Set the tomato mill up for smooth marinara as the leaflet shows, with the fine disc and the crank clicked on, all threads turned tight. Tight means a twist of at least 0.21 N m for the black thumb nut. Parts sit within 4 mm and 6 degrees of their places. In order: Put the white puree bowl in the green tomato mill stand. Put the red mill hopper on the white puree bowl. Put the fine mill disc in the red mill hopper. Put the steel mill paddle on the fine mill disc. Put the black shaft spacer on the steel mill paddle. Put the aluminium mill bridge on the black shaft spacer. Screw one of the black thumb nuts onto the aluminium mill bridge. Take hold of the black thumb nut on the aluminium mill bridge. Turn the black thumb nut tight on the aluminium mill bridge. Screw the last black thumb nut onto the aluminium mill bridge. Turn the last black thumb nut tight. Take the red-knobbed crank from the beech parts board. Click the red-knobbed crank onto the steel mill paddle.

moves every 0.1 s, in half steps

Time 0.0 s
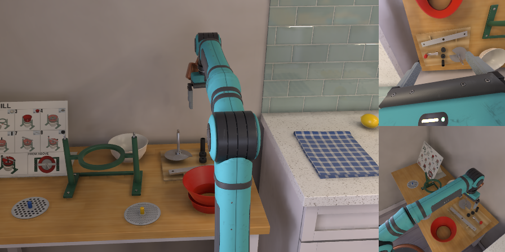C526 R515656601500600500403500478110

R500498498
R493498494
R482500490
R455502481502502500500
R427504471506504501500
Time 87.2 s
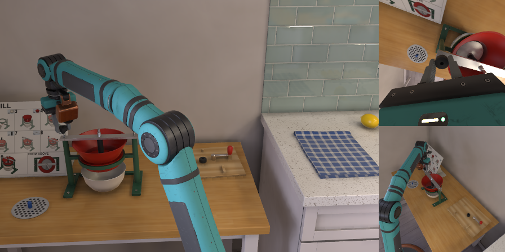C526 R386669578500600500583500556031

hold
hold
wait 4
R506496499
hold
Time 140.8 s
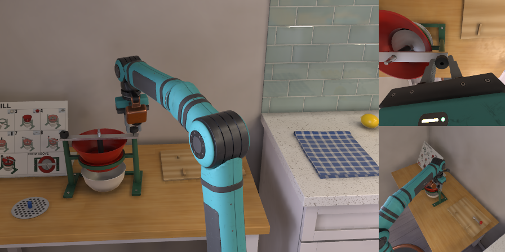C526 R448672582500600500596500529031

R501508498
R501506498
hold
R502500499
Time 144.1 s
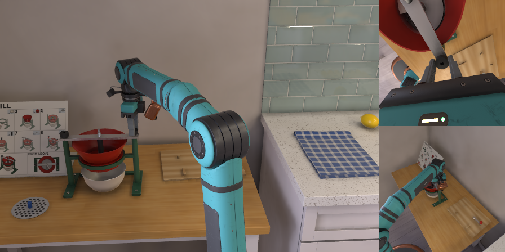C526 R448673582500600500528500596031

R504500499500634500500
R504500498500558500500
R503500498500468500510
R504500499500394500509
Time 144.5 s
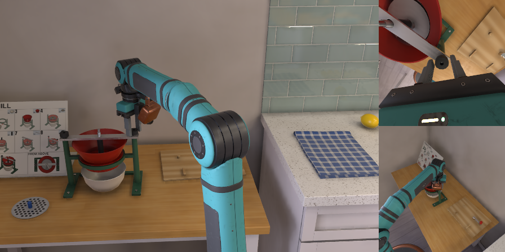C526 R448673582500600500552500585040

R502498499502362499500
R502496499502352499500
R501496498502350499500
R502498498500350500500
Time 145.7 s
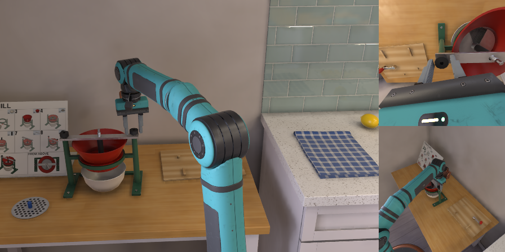C526 R448673582500600500407500464040

R503498497500350500500
R504498497500350500500
R503498497500350500500
R502498499501350502500
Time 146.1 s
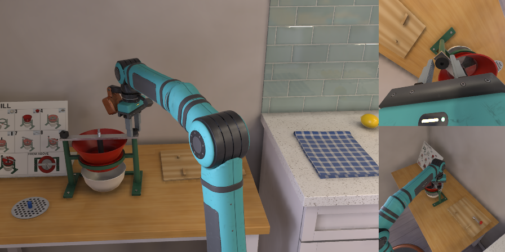C526 R448673582500600500464500407040

R502498499500352500500
R502496499500352500500
R502496498500352500500
R502496498500350500500
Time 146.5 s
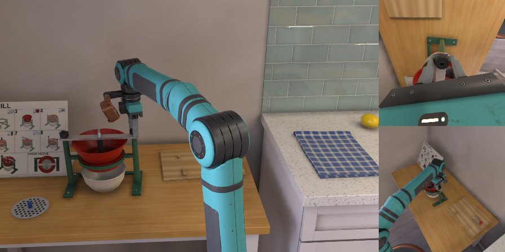C526 R448673582500600500545500411040

R501498498500350500500
R501498498500350500500
R501498499500350500500
R502498499500350500500
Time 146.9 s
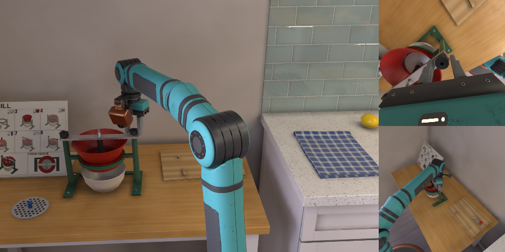C526 R448673582500600500596500474040

R502498499500358500500
R502498500500398500500
R502498498500442500500
hold
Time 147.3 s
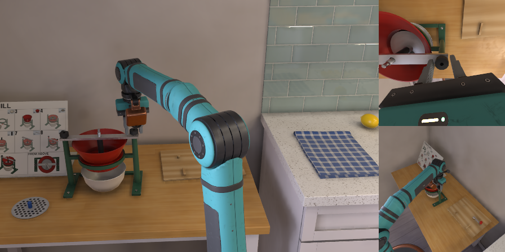C526 R448674582500600500596500528040

hold
hold
hold
R501496498500548500485
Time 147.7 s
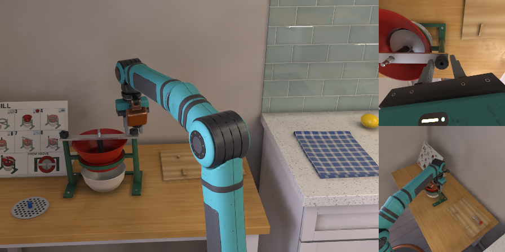C526 R448673582500600500596500529038

R501496498500594500500
R502496499500634500500
R502496498500646500500
R502496500500648500492
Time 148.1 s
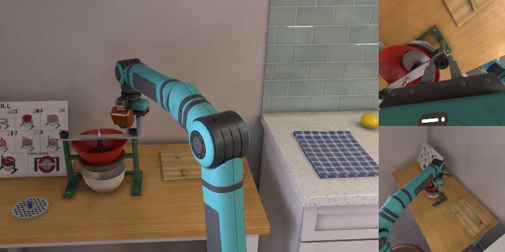C526 R448674582500600500592500461031

R502496499500650500500
R502496499500650500500
R502496499500650500500
R501496498500650500500
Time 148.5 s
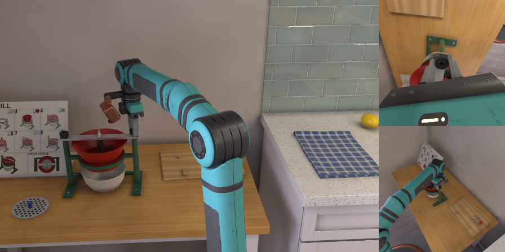C526 R448674582500600500533500406031

R503496499500648500500
R502496499500650500500
R502496500500650500500
R502496500500650502500
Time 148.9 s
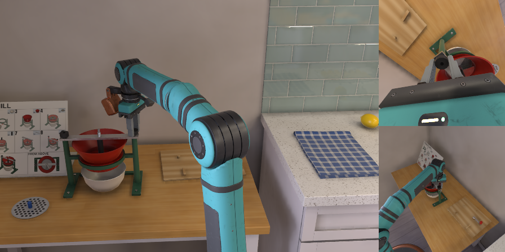C526 R448674581500600500452500412031

R502496499501650502500
R502496499501648502500
R501496499500650500500
R502496501500650500500
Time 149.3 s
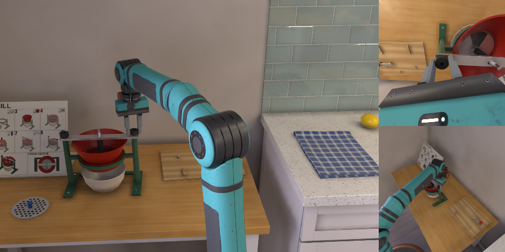C526 R448674581500600500403500477031

R502496501500650500500
R502496500500650500500
R502496500500650500500
R502496499501650502500
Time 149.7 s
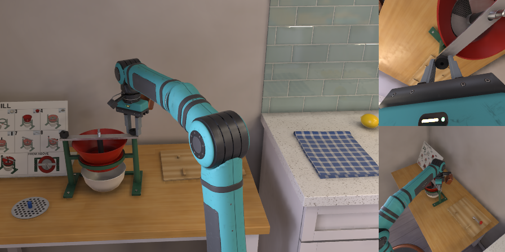C526 R448674581500600500418500557031

R502496499501648502500
R503496500501648502500
R503496500500650500500
R503496499500650500500
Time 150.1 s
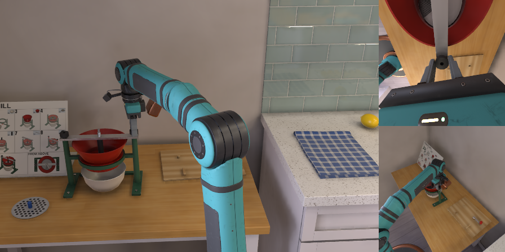C526 R448674581500600500487500599031

R502496500500650500500
R502496500500650500500
R502496500500634500500
R502496499500556500500
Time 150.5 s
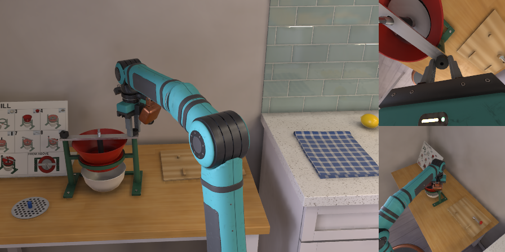C526 R448674582500600500562500579031

R502496499500466500510
R502496499500394500509
R502498499502362499500
R502498499502352499500
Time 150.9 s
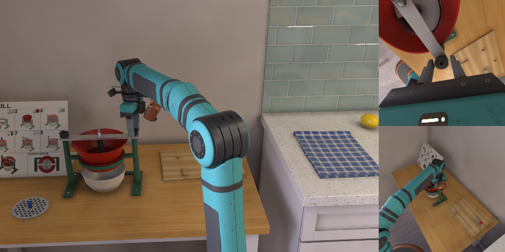C526 R448674582500600500516500599040

R501498498502350499500
R502496498500350500500
R502498498500350500500
R503498499500350500500
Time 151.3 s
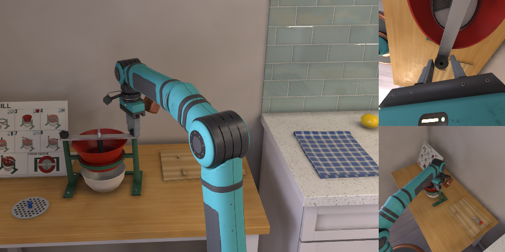C526 R448674582500600500437500578040

R503498499500350500500
R503498497500350500500
R503496498500350500500
R501498497501352502500
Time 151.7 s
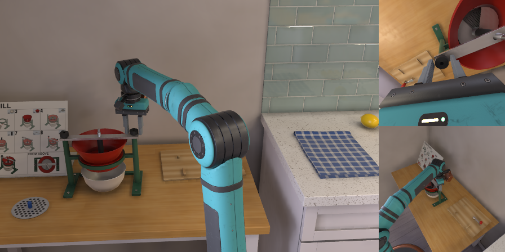C526 R448674582500600500400500505040

R502496498500352502500
R502498498500352500500
R502498499500350500500
R501498498500350500500
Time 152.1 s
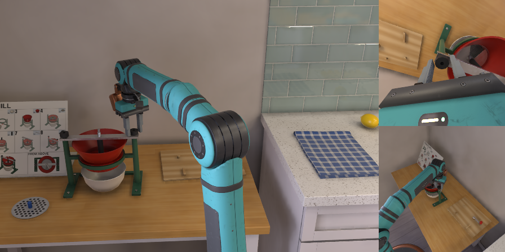C526 R448674582500600500429500429040

R501498498500350500500
R502496499500350500500
R502496499500350500500
R502496499500350500500
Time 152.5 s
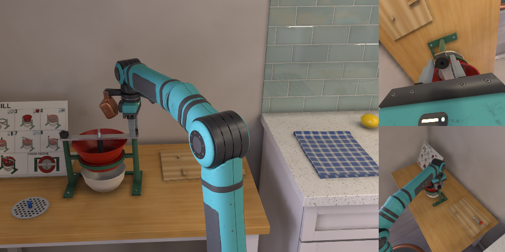C526 R448674582500600500505500400040

R502498498500352500500
R502498498500352500500
R503498499500352500500
R501498498500350500500
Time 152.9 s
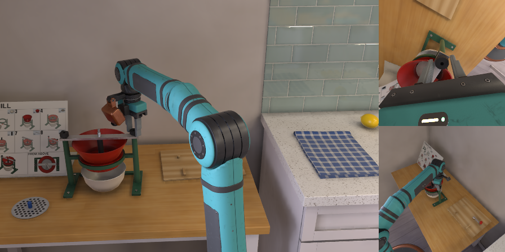C526 R448674582500600501577500436040

R501498499500350500500
R501498497500350500500
R502496499500358500500
R502496498500396500500
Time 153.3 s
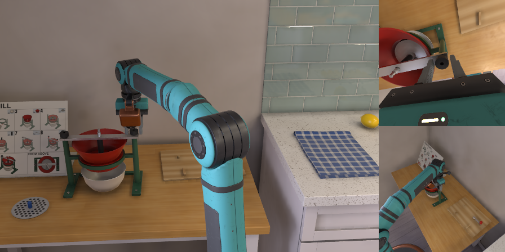C526 R448674582499600500599501513040

hold
R502498498
hold
hold
hold
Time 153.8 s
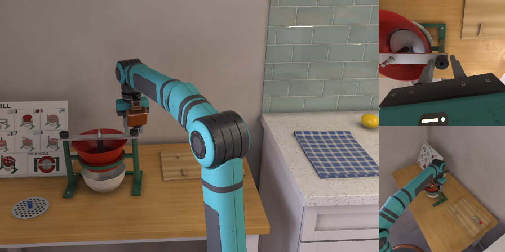C526 R448674582499600500596500529040

R501498498500546500485
R501498498500592500500
R502498499500632500500
R502498498500646500500
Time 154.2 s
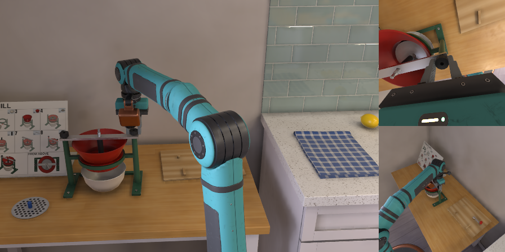C526 R448674582500600500600500491031

R502498498500650500493
R501498498500650500500
R502498499500650500500
R502498499500650500500
